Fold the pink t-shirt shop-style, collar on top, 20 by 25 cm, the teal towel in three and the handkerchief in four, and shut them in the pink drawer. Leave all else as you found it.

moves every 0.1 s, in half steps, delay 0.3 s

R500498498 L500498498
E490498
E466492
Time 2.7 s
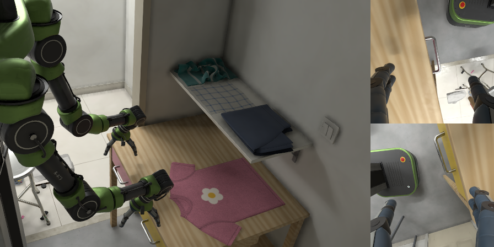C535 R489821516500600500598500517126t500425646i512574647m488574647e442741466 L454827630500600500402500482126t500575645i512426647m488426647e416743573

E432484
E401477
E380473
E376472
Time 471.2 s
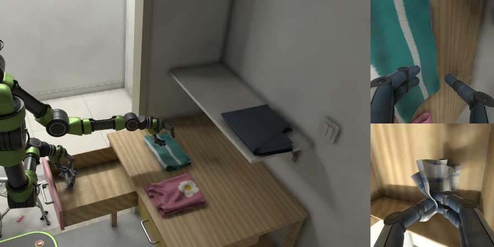C535 R389854623535592519419540458000t500495641i512507644m488506644e372799521 L512820655561577518576437517044t500531645i512470647m488470647e382780617

R480470487
R480472487
R479472489
R479474489
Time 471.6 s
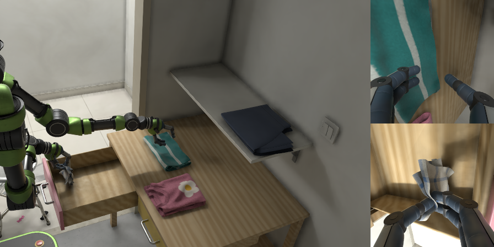C535 R385848621537591519420542458000t500495641i512507644m488506644e372800519 L512820655561577518576437517044t500531645i512470647m488470647e382780617

R477476487
R477478487
R479480489499500502500
R480482490
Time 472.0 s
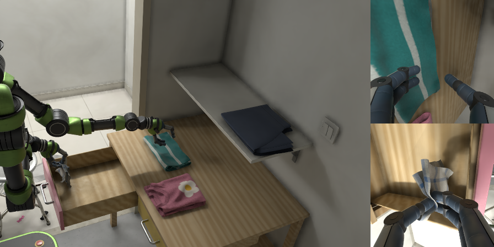C535 R382843619537591519420542458000t500495641i512507644m488506644e371800518 L512820655561577518576437517044t500531645i512470647m488470647e382780617

R482486491
R484488491
R489492491
R494494495
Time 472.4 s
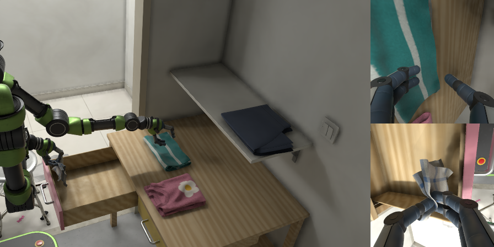C535 R378839617537591519419541457000t500495641i512507644m488506644e371800517 L512820655561577518576437517044t500531645i512470647m488470647e382780617

hold
hold
hold
hold
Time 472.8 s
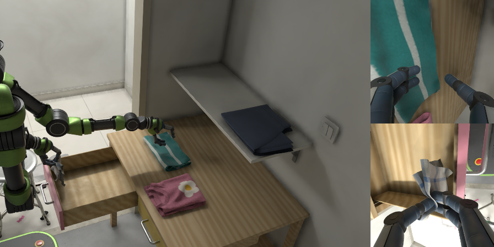C535 R376838616536591519419541457000t500495641i512507644m488506644e371800517 L512820655561577518576437517044t500531645i512470647m488470647e382780617

hold
hold
hold
R497502498
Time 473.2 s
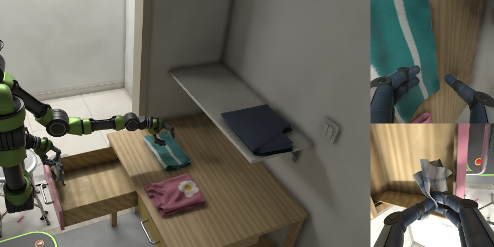C535 R376838616536591519419541457000t500495641i512507644m488506644e371800517 L512820655561577518576437517044t500531645i512470647m488470647e382780617

R494504498
R494504498
R494504498
R494506498
R496508499
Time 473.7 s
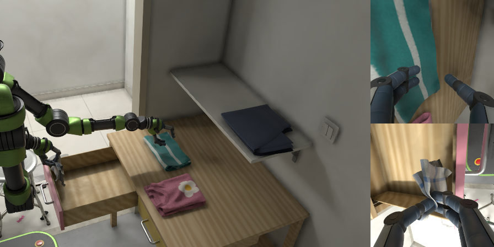C535 R375838616536591519419541457000t500495641i512507644m488506644e371800517 L512820655561577518576437517044t500531645i512470647m488470647e382780617

R497508500
R497508500
R502510501
R503512502
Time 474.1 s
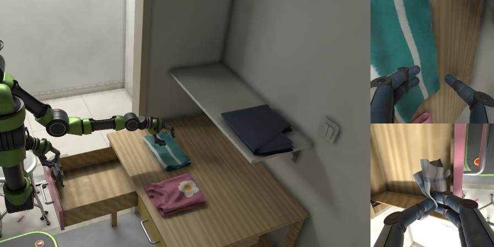C535 R374840616536591519419541457000t500495641i512507644m488506644e370800517 L512820655561577518576437517044t500531645i512470647m488470647e382780617

R509516504
R514516508502500501500
R520518510
R521520511
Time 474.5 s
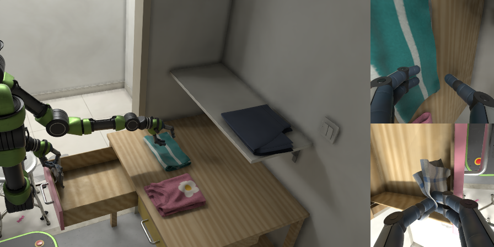C535 R375842616536591519419541457000t500495641i512507644m488506644e370800518 L512820655561577518576437517044t500531645i512470647m488470647e382780617

R521522511
R521522511
R521520511500500500500
R523522510
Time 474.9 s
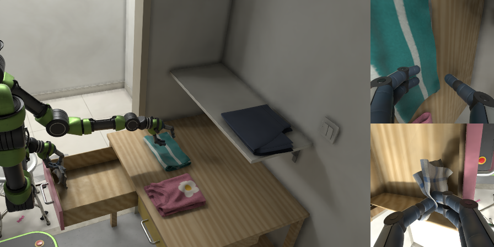C535 R379845618536591519419541458000t500495641i512507644m488506644e371800518 L512820655561577518576437517044t500531645i512470647m488470647e382780617

R523522510
R524524511499500502500
R526522512
R526524512
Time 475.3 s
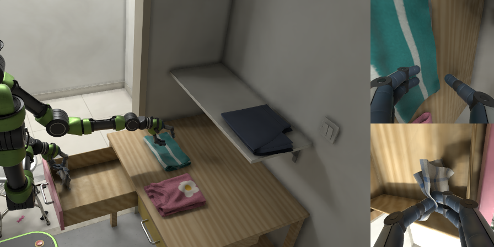C535 R383850621536591519419540458000t500495641i512507644m488506644e371800520 L512820655561577518576437517044t500531645i512470647m488470647e382780617

R526524512500500503500
R524524511
R526522512499500504500
R526522512498500506500
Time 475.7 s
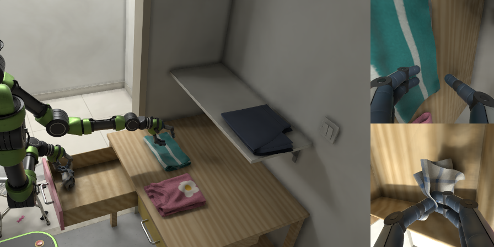C535 R388854623535592518419539457000t500495641i512507644m488506644e372799522 L512820655561577518576437517044t500531645i512470647m488470647e382780617

R527524513497500508500
R526524512497500508500
R526522512495500506500
R524520511497500508500
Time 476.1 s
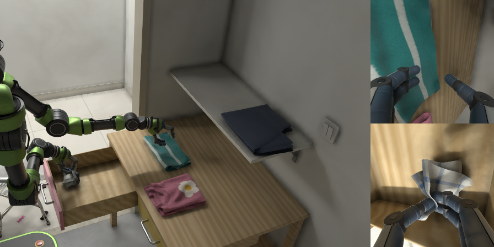C535 R393859626532593517417536457000t500495641i512507644m488506644e372799524 L512820655561577518576437517044t500531645i512470647m488470647e382780617

R523520510497500508500
R520518510496500509500
R518516509494500511500
R517514508493500512500
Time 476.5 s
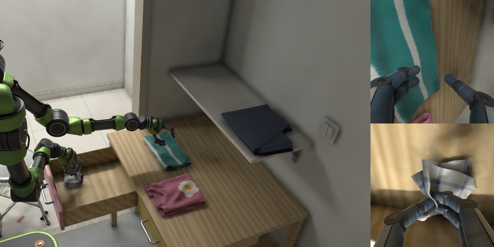C535 R397863628527595514416531456000t500495641i512507644m488506644e374798528 L512820655561577518576437517044t500531645i512470647m488470647e382780617

R517512508495500514500
R514512508495500514500
R514512505494500511500
R511510506494500511500
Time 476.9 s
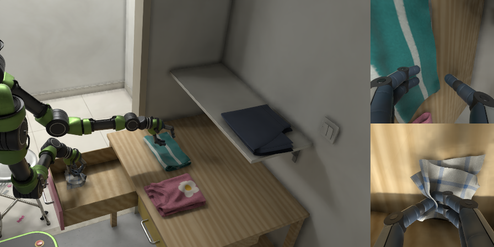C535 R400867630521597510414523455000t500495641i512507644m488506644e375797532 L512820655561577518576437517044t500531645i512470647m488470647e382780617

R512508504494500511500
R508508503496500509500
R506504502498500506500
hold
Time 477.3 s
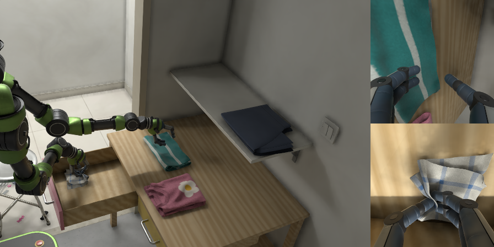C535 R403869631513599507412515455000t500495641i512507644m488506644e377795535 L512820655561577518576437517044t500531645i512470647m488470647e382780617

hold
hold
hold
R501500498i500488495m500488495
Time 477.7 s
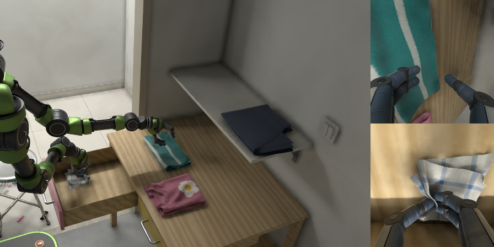C535 R404870632510599505412511454000t500495641i512507644m488506644e378795537 L512820655561577518576437517044t500531645i512470647m488470647e382780617

R504500501499500502500t500507496i500494497m500495497
R506500502t500492502i500507501m500508501
R506498502t500482504i500516502m500517502
R506498502t500480505i500518503m500518503
R506498502t500486503i500513502
R506498502t500494501i500506501m500505501
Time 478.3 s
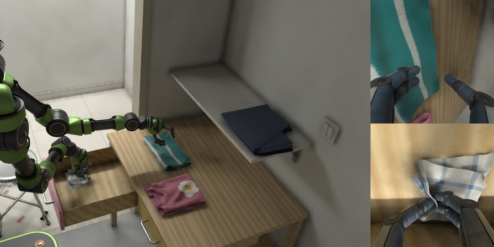C535 R405870632509600505412510454000t500492642i512509644m488509644e378794538 L512820655561577518576437517044t500531645i512470647m488470647e382780617

R506498502t500499500
R505498504
R503498502499500502500
R504498501
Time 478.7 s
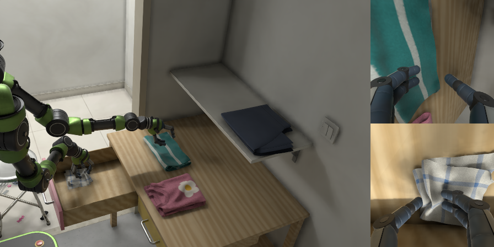C535 R406870633509600505412510454032t500475646i512524647m488524647e379794539 L512820655561577518576437517044t500531645i512470647m488470647e382780617

R504498501
R503498500
R503498500502500497500i500499500
R501494498506500489500
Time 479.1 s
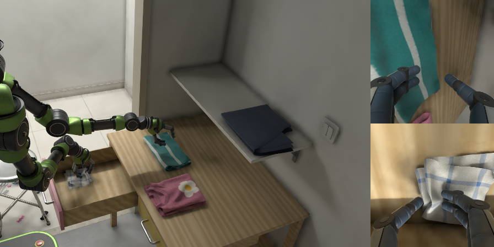C535 R407870633508600504412509454032t500475646i512524647m488524647e379794540 L512820655561577518576437517044t500531645i512470647m488470647e382780617

R500492497511500483500i500501500m500501500
R497486498511500479500i500501500
R500484497511500479500t500499500i500502500
R498482496511500479500i500501500m500501500
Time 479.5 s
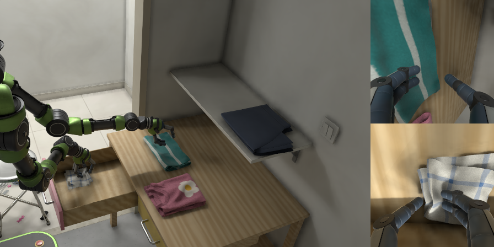C535 R408869634512599506412513454032t500475646i512524647m488524647e379794539 L512820655561577518576437517044t500531645i512470647m488470647e382780617

R498482496513500477500t500498500i500501500m500501500
R498480496513500477500
R496480495511500479500
R498480493509498482500
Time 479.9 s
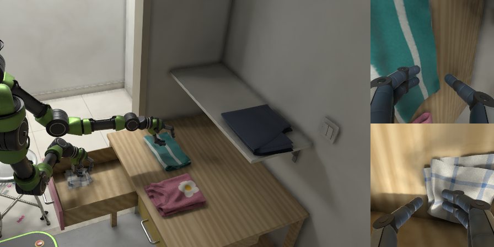C535 R408867633525596513415528456034t500474646i512525647m488525647e377795535 L512820655561577518576437517044t500531645i512470647m488470647e382780617

R499480492507498485500i500501500m500501500
R501480488504498491500
R501480486505498494500
R502480481505498494500
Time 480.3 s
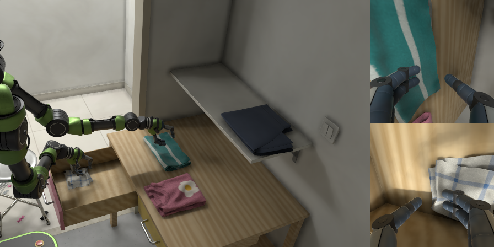C535 R408863633537591520420542458036t500473646i512526647m488525647e375797532 L512820655561577518576437517044t500531645i512470647m488470647e382780617

R501480476503498492500t500499500
R503478472503498492500
R503478470503498492500
R503476467503498492500
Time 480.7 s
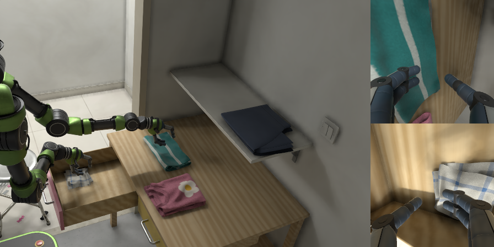C535 R408859630541588523422547458037t500473646i512526647m488526647e375798527 L512820655561577518576437517044t500531645i512470647m488470647e382780617

R502476464504498495500
R505476461504498495500
R506474459503498492500
R506474456503498492500
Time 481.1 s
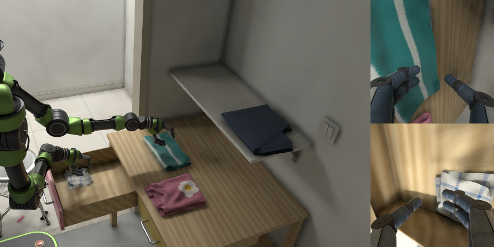C535 R409855625544586525425551458037t500472646i512526647m488526647e375800520 L512820655561577518576437517044t500531645i512470647m488470647e382780617

R503474457503498492500
R501482468
hold
hold
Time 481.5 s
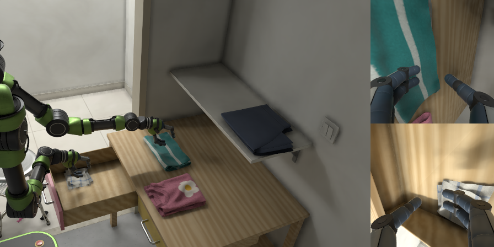C535 R410851617547584527428555458037t500472646i512526647m488526647e376801511 L512820655561577518576437517044t500531645i512470647m488470647e382780617

hold
R507494488501500498500
R513490473502500497500i500501500m500501500
R520486460504500495500
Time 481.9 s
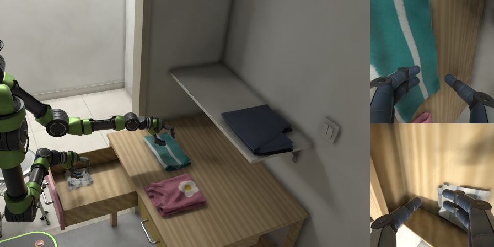C535 R410849615548583528428556458037t500472646i512526647m488526647e376801506 L512820655561577518576437517044t500531645i512470647m488470647e382780617

R524484458505500494500t500499500i500502500m500502500
R526484457504500491500
R528482456504500491500t500498500i500502500m500502500
R529482459504500491500
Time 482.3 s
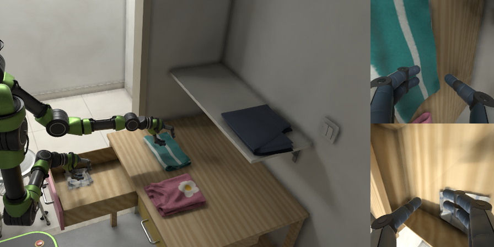C535 R413847610550582529430558459038t500472646i512527647m488527647e376801502 L512820655561577518576437517044t500531645i512470647m488470647e382780617

R530482460504500491500t500498500i500502500m500502500
R530484465504500491500
R530484467506500489500
R528484473507500488500
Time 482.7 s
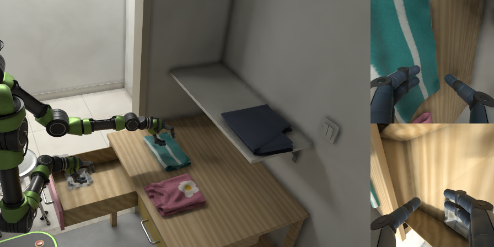C535 R419844602554578532433563460042t500470646i512529647m488529647e376801493 L512820655561577518576437517044t500531645i512470647m488470647e382780617

R528486476508500486500t500499500i500501500m500501500
R529486482508500486500
R532488484508500486500t500498500i500501500m500501500
R534488491508500486500
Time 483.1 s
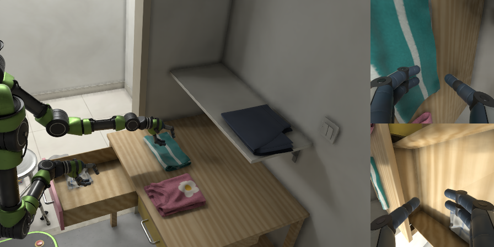C535 R425841597559573535437568463044t500469646i512530647m488530647e375800486 L512820655561577518576437517044t500531645i512470647m488470647e382780617

R535490494508500486500
R534490498508500486500
R533492500507500488500i500501500m500501500
R529494505506500489500
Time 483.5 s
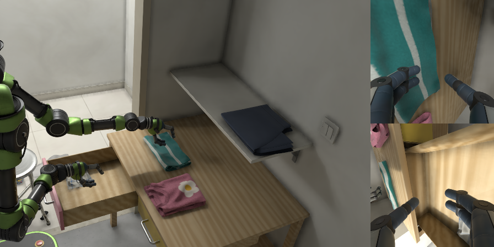C535 R431839595565566538443575466046t500467646i512531647m488531647e374799483 L512820655561577518576437517044t500531645i512470647m488470647e382780617

R525494504506500489500
R515496504
hold
R500498500
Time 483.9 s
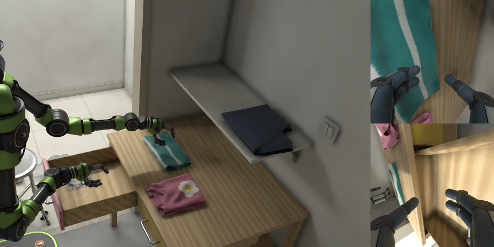C535 R437838595569559541449580470047t500467646i512532647m488531647e373799484 L512820655561577518576437517044t500531645i512470647m488470647e382780617

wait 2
L498502499499500502500
L498508499
L498512499499500504500
L498516499499500504500
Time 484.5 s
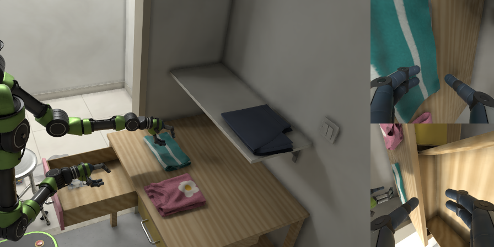C535 R439837595570557542451582471047t500467646i512532647m488532647e372800485 L512820655561577518576437517044t500531645i512470647m488470647e382780617

L500516497498500506500
L498518496498500506500
L498518496498500506500
L497518498498500506500
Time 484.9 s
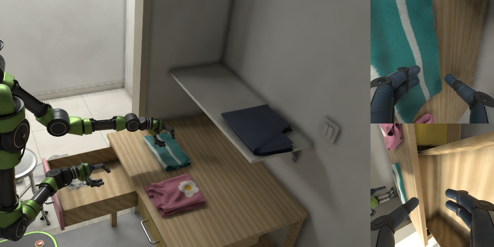C535 R439837595570557542451582471047t500467646i512532647m488532647e372800485 L512822655559579518577439517044t500531645i512470647m488470647e383779618

L498518499498500506500
L498520499500500507500
L498520499498500509500
L498520496497500508500
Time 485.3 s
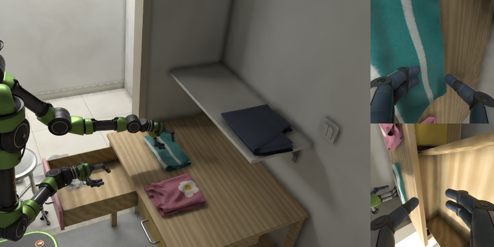C535 R439837595570557542451582471047t500467646i512532647m488532647e372800485 L512826655556581516579442518044t500531645i512470647m488470647e385778618

L500516497498500506500
L500516497498500506500
L498514499498500506500
L498512499498500506500
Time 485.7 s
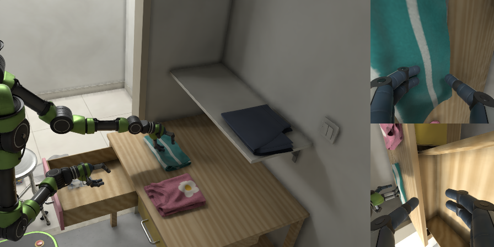C535 R439837595570557542451582471047t500467646i512532647m488532647e372800485 L512830654552584515582446519044t500531645i512470647m488470647e387775618

L497510498
hold
hold
Li500497501
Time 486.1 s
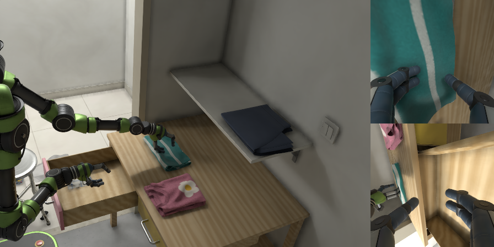C535 R439837595570557542451582471047t500467646i512532647m488532647e372800485 L512832654549586514584449520043t500531645i512471646m488471646e389773619

Lm500498501
hold
L495502496i500496501m500497501
L491502496500500497500
L488502493501500496500m500497501
L483502492502500494500
L482502491i500495500m500496501
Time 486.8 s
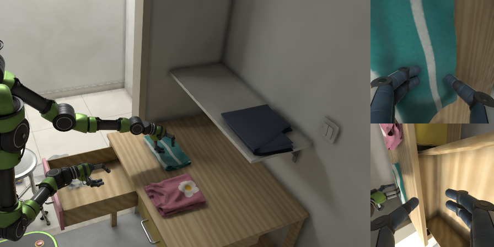C535 R439837595570557542451582471047t500467646i512532647m488532647e372800485 L512833654548587514584450520043t500531645i512472646m488471646e390773619

L482502491501502496500m500495501
L482502491501502496500
L480502490501502496500i500495501
L477502487501500496500m500495501
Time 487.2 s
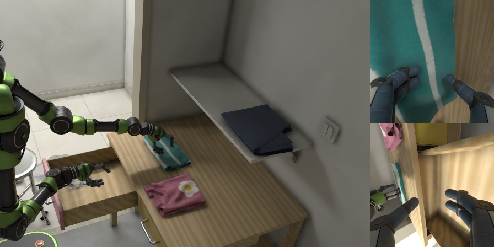C535 R439837595570557542451582471047t500467646i512532647m488532647e372800485 L510832653550585515583448519042t500531645i512472646m488472646e386777618

L475502486
L475502486500502497500m500494501
L474504488501502498500i500496501
L473504487501502498500
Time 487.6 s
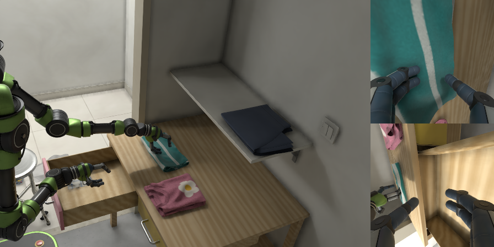C535 R439837595570557542451582471047t500467646i512532647m488532647e372800485 L507832652553584515582445518043t500531645i512470646m488471647e381781616

L473504487
L471504485501502498500
L472502484
L472504484i500497501
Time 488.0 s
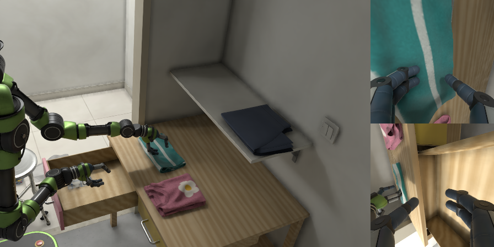C535 R439837595570557542451582471047t500467646i512532647m488532647e372800485 L503832650554583515581444517044t500531645i512470647m488470647e376785615

L472504484500502500500
L471504485
L471504485499502502500
L474504485499502502500
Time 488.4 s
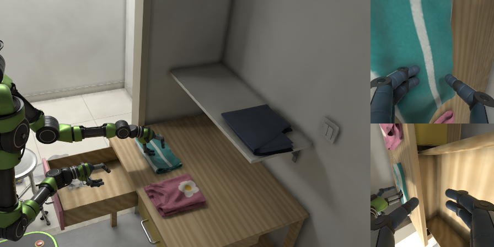C535 R439837595570557542451582471047t500467646i512532647m488532647e372800485 L499832647555582515581443516044t500531645i512469647m488470647e371788613

L474504485
L475504486i500497500
L477504487499502502500
hold
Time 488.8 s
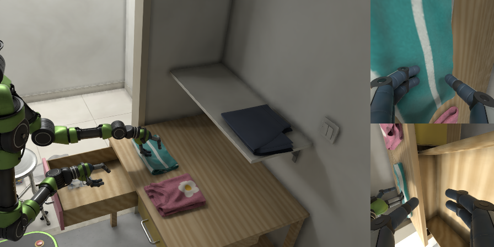C535 R439837595570557542451582471047t500467646i512532647m488532647e372800485 L495832645555582514581443515044t500531645i512470647m488470647e366791612

L491504496
hold
hold
L491504496
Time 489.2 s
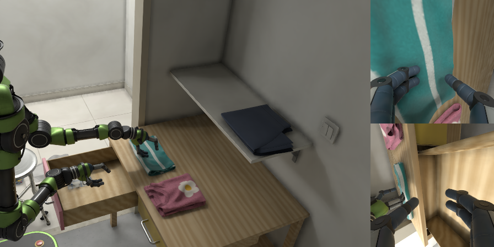C535 R439837595570557542451582471047t500467646i512532647m488532647e372800485 L491832643555583513581444515044t500531645i512470647m488470647e363793610

L486504492
L480504490
L479504489500502503500
L477504487m500494500
L477502487500502503500
